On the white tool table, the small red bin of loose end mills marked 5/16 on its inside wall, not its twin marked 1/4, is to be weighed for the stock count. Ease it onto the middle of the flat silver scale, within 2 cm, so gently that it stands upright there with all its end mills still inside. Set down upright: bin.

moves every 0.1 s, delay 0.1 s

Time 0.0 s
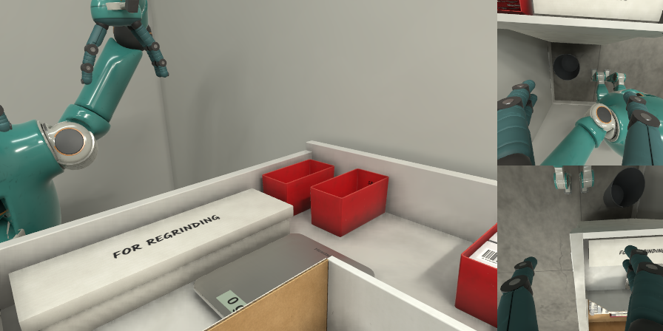C518 R402518356500600500579500561126t500425646i512574647m488574647e336489337 L439509431499600500421500438126t500575645i512426647m488426647e426487494

hold
L501500500
L507500502498498499500
L517500504496495499500
L527500506494491498500
L538501509492487498500e517516509
L548503511491484497500e523522509
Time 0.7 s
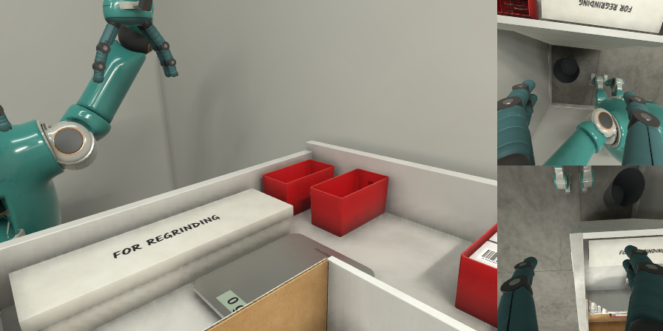C518 R402518356500600500579500561126t500425646i512574647m488574647e336489337 L446509432501600495426498433126t500575645i512426647m488426647e428490496

L558508512490482497500e526527508
L565513512490479498500e529530506
L570519512491477499500e532533502
L573527509493476499500e534536496
L573535504495475499500e535537489
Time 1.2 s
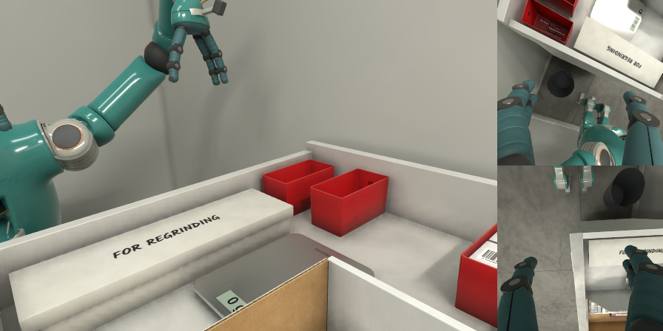C518 R402518356500600500579500561126t500425646i512574647m488574647e336489337 L481516438509597478457484411126t500575645i512426647m488426647e447509499

L571540498497475500500e535537482
L567543491500475499500
L562544484503477498500e531531467
L555542478505479497500e528526462
L546535471506481495500e524520457
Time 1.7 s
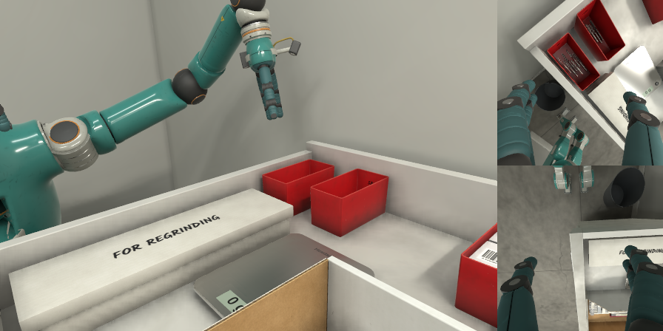C518 R402518356500600500579500561126t500425646i512574647m488574647e336489337 L517538434519597484499484401126t500575645i512426647m488426647e464526484

L538529468508482493500e518515457
L532521467509485491500e514510456
L526513467509487490500e509505458
L519507469508489489500
L514500472507492489500
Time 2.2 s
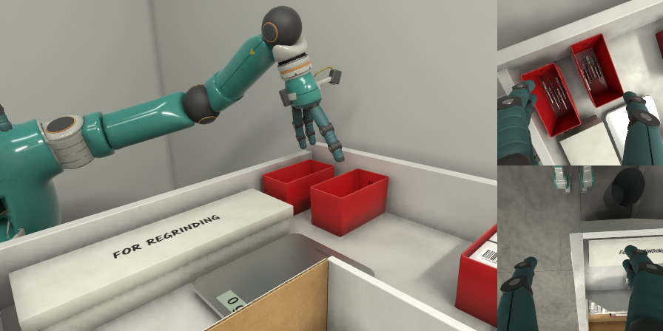C518 R402518356500600500579500561126t500425646i512574647m488574647e336489337 L534549417534594505525496403126t500575645i512426647m488426647e470531461

L510497477506494490500
L507495482505495492500
L505496487503496494500
L502497493
L501499498501500499500
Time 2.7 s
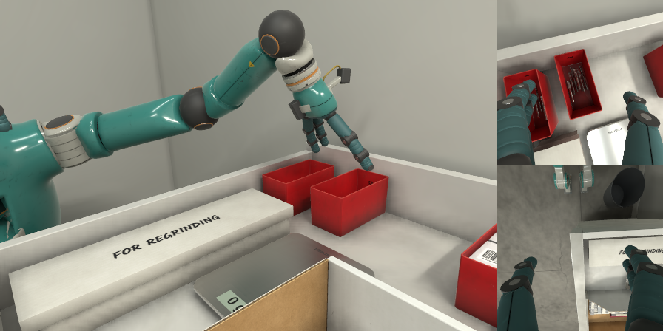C518 R402518356500600500579500561126t500425646i512574647m488574647e336489337 L539548407546587517534500406126t500575645i512426647m488426647e470531450

L500500500
hold
hold
L501504501500498500500t500495500i500505500m500505500
L502509501500497500500
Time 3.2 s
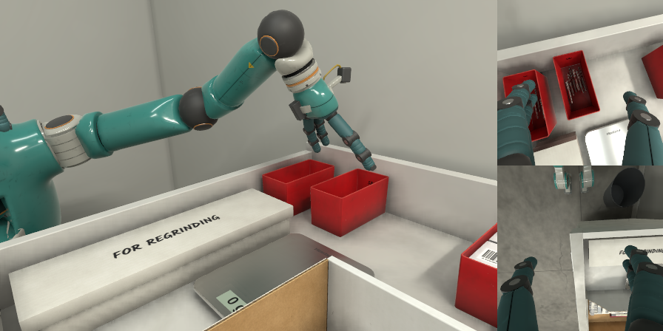C518 R402518356500600500579500561126t500425646i512574647m488574647e336489337 L539548407547587517534500406126t500575645i512426647m488426647e470531449

L503512501500495500500t500495500i500505500m500505500
L504514501500494500500t500496500i500504500m500504500
L504514501500493500500t500496500i500505500m500505500
L504514502500492500500i500504500m500504500
L503514502500491500500t500497500i500504500m500504500
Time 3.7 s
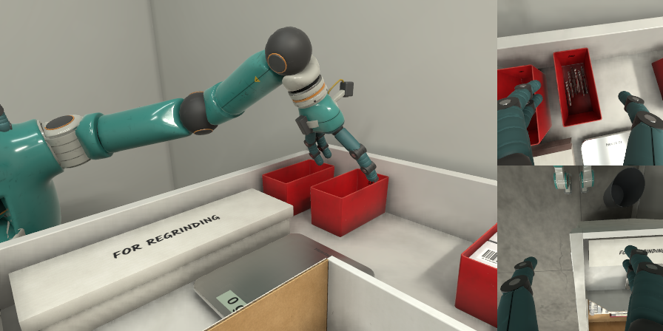C518 R402518356500600500579500561126t500425646i512574647m488574647e336489337 L541555408544587523546500411114t500566646i512436647m488436647e471533447

L503514502500491500500i500504500m500504500
L504514502500492500500t500497500i500504500m500504500
L504514503500493500500t500497500i500504500m500504500
L503514504t500497500i500504500m500504500
L503513504t500497500i500504500m500504500
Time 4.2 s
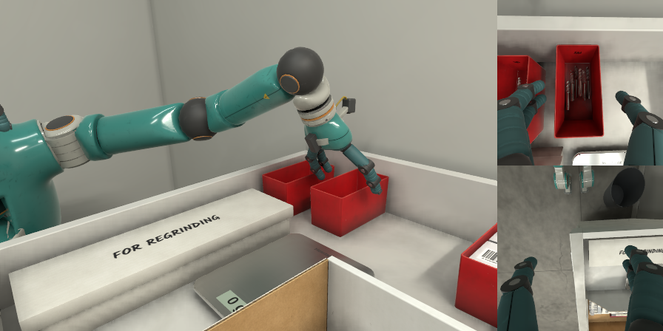C518 R402518356500600500579500561126t500425646i512574647m488574647e336489337 L542562409541587529557500418105t500562646i512441647m488441647e471536445

L503513505t500497500i500504500m500504500
L503512504t500497500i500504500m500504500
L503511504t500497500i500504500m500504500
L502509503t500497500i500504500m500504500
L502507503t500496500i500504500m500504500
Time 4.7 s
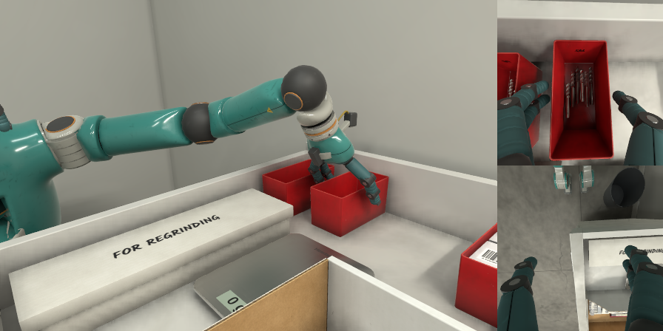C518 R402518356500600500579500561126t500425646i512574647m488574647e336489337 L544568411541587529557500418094t500558646i512446647m488446647e471539447

L502505502t500496500i500504500m500504500
L501503501t500496500i500505500m500505500
Lt500496500i500505500m500505500
Lt500496500i500505500m500505500
Lt500496500i500505500m500505500
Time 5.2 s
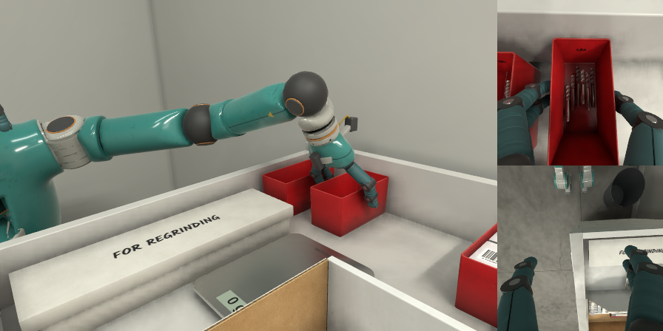C518 R402518356500600500579500561126t500425646i512574647m488574647e336489337 L545570412541587528557500418083t500552646i512453647m488453647e472540449

Lt500496500i500505500m500505500
Lt500496500i500505500m500505500
Lt500496500i500505500m500505500
Lt500496500i500499500m500505500
Lt500498500i500502500m500502500
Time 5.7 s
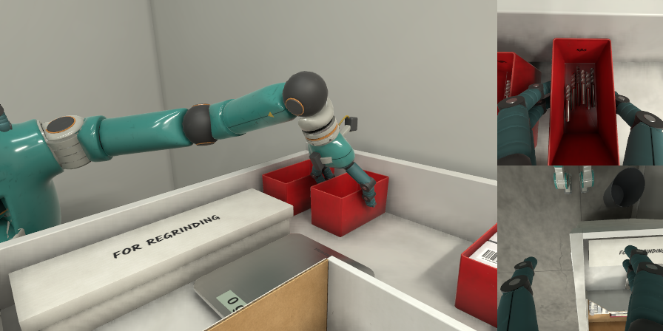C518 R402518356500600500579500561126t500425646i512574647m488574647e336489337 L544570412541587528557500418073t500548646i512458647m488459647e471540449

Lt500492499i500507499m500506499
Lt500486499i500512499m500510499
Lt500484499i500513499m500512499
L500499500t500483498i500514498m500514498
L499494499
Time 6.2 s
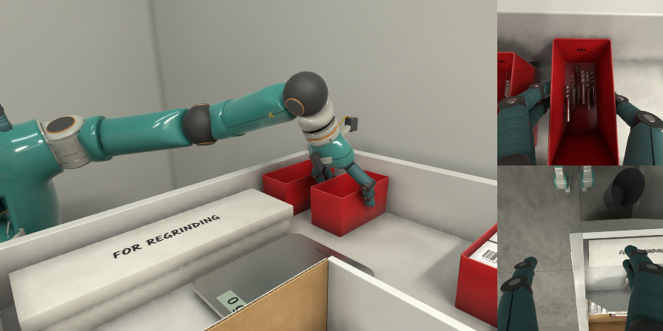C518 R402518356500600500579500561126t500425646i512574647m488574647e336489337 L545570412541587529557500418070t500546646i512459647m488460647e471540448

L499488498
L498482497
L496478493
L492478483
L488482471500501499500
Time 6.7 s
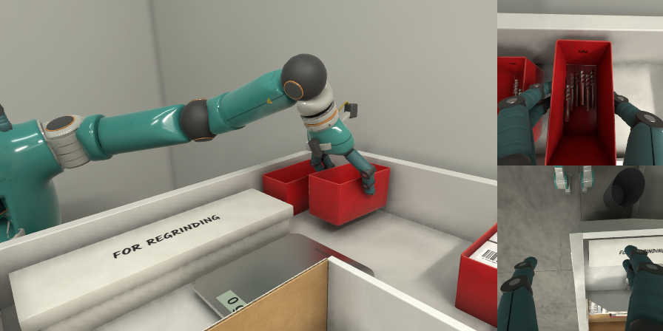C518 R402518356500600500579500561126t500425646i512574647m488574647e336489337 L543562410541587528557500418070t500546645i512459646m488460646e471537446

L483488462
L479492458500502500500
L476495457
L474498457500502500500e491494475
L472500458
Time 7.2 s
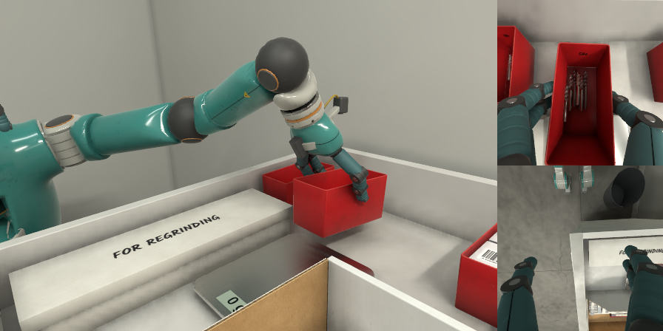C518 R402518356500600500579500561126t500425646i512574647m488574647e336489337 L533557389542587527555500416070t500546645i512459646m488460646e468533432

L470500460500502500500
Re499500500 L468502462e491497479
L467503464500502500500e491496482
L469504468e491495485
L473505473e492495485
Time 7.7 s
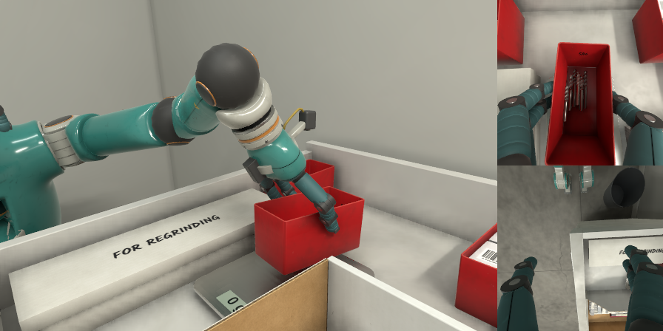C518 R402518356500600501579500561126t500425646i512574647m488574647e337489337 L514559367544586526551500414070t500546645i512459646m488460646e462531418

Re499495499 L479504481e494493491
L485505487500501501500e496495494
Re501504500 L493504494e498498497
L498501498
L500499501
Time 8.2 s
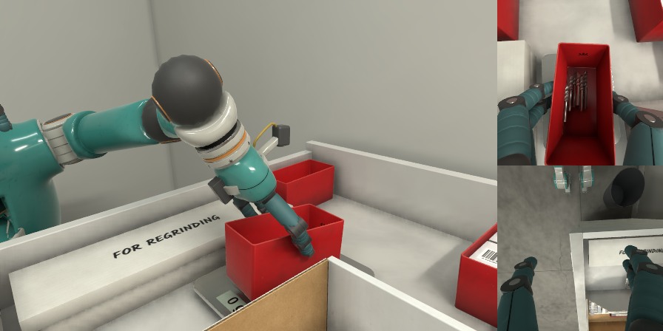C518 R402518356500600501579500561126t500425646i512574647m488574647e336488337 L507562361543586526551500414070t500546645i512459646m488460646e460529415

hold
hold
hold
L500504500503500497500
L500507500506500494500e498499496
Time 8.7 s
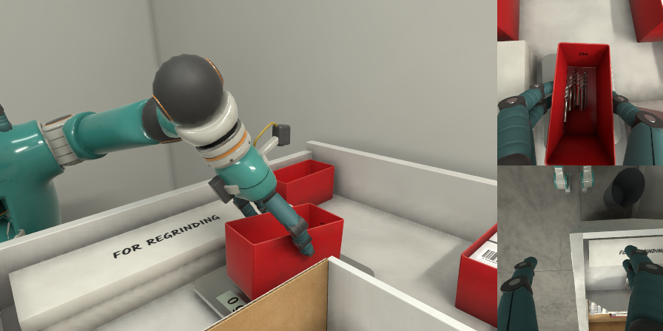C518 R402518356500600500579500561126t500425646i512574647m488574647e337489337 L508561361544586526551500414070t500546645i512459646m488460646e460529415

L500507500506500495500e497497496
L500504500
L500504500500500500500
L500502500
hold
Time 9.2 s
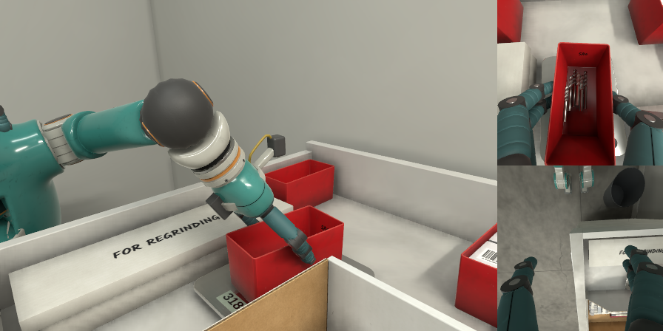C518 R402518356500600500579500561126t500425646i512574647m488574647e336489337 L508564361548582531551502414070t500546645i512459646m488460646e459529414

L500502500
hold
hold
Lt500491500i500506500m500507500
Lt500499500i500500501m500500501
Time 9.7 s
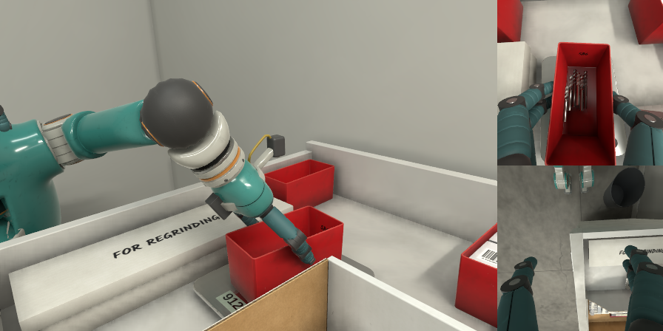C518 R402518356500600500579500561126t500425646i512574647m488574647e336489337 L508564361548582531551502414070t500547645i512460646m488460646e459529414

Lt500501500i500498500m500498500
Lt500503500i500497500m500497500
Lt500504500i500497500m500497500
Lt500508500i500491500m500491500
Lt500508500i500488500m500488500
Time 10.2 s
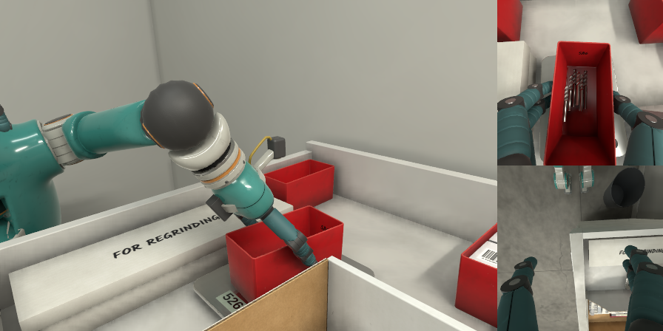C518 R402518356500600500579500561126t500425646i512574647m488574647e336489337 L508564361548582531551502414080t500552645i512455647m488455647e459529414

Lt500505500
hold
hold
hold
hold
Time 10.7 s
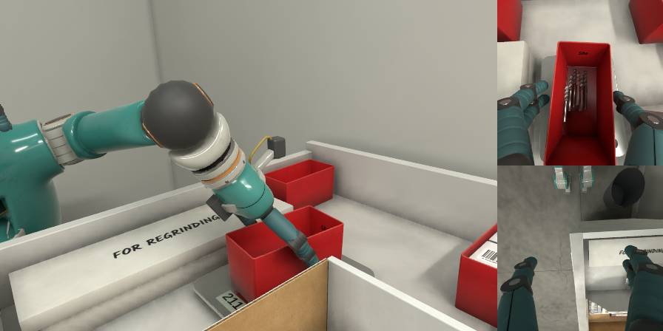C518 R402518356500600500579500561126t500425646i512574647m488574647e336489337 L508564361548582531551502414094t500556645i512445647m488445647e459529415

hold
hold
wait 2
L499493500
L498482499499500500500
L494467499496500500500e495475503
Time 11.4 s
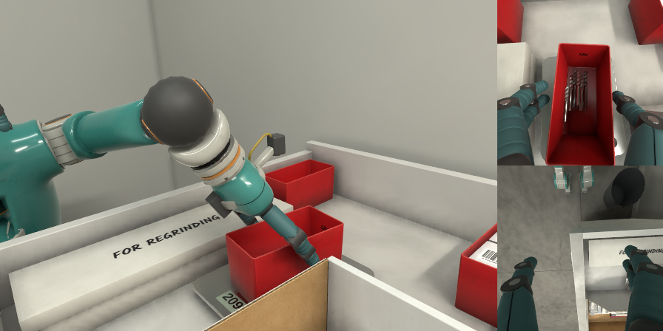C518 R402518356500600500579500561126t500425646i512574647m488574647e336489337 L508562361548582531551502414094t500556645i512445647m488445647e459529414

L489454499492501501500e494463510
L486452500489501501500e495463517
L485461500487501501500e499472520
L489474500490500500500e500482517
L495488500495500500500e499489509
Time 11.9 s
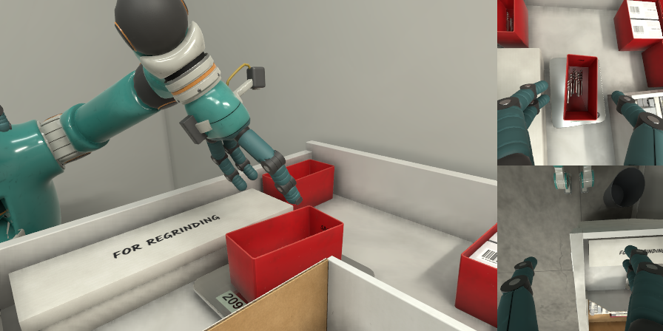C518 R402518356500600500579500561126t500425646i512574647m488574647e337489337 L501541361547587515550488414094t500557645i512445647m488445647e457513421

Le499496503
hold
hold
hold
hold
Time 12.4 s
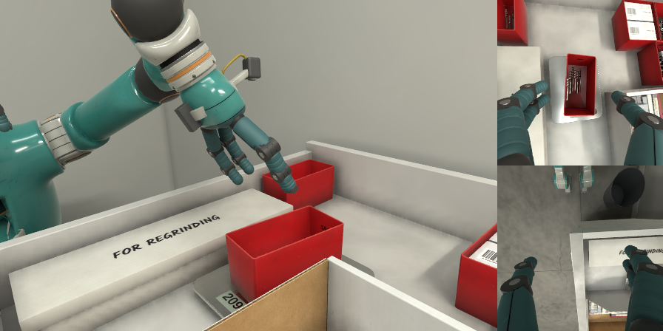C518 R402518356500600500579500561126t500425646i512574647m488574647e337489337 L501540361547587513550486414094t500557645i512445647m488445647e457511423

hold
hold
hold
hold
hold
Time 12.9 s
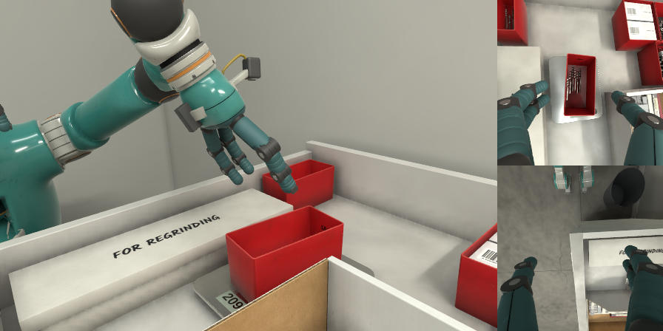C518 R402518356500600500579500561126t500425646i512574647m488574647e337489337 L501540361547587513550486414094t500557645i512445647m488445647e457511423

done
